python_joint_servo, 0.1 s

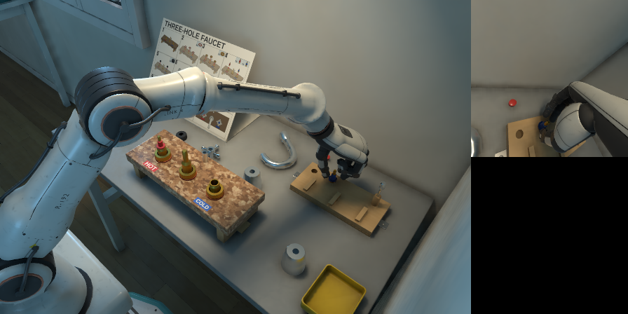R joints 20 37 77 -35 39 30, 772 -289 64, 0 0 -100, 73 -68 0, 27, tips 21 43 177, 34 90 178, 9 90 178, -14 57 94, -30 55 85. Torso joints 392. Base. Camera 86 -519 777, 54 47 -70, 66 -76 -1
arm.servo_j([0.344, 0.653, 1.342, -0.615, 0.682, 0.525])
arm.gripper.move(0.027)
arm.move_thumb(0.021, 0.043, 0.177)
arm.move_index(0.034, 0.090, 0.178)
arm.move_middle(0.009, 0.090, 0.178)
arm.move_ring(-0.014, 0.057, 0.094)
arm.move_little(-0.030, 0.055, 0.085)
torso.move(0.392)
base.move(0.000, 0.000, 0.000)

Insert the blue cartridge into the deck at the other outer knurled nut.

arm.servo_j([0.344, 0.658, 1.348, -0.620, 0.670, 0.540])
arm.move_thumb(0.022, 0.042, 0.177)
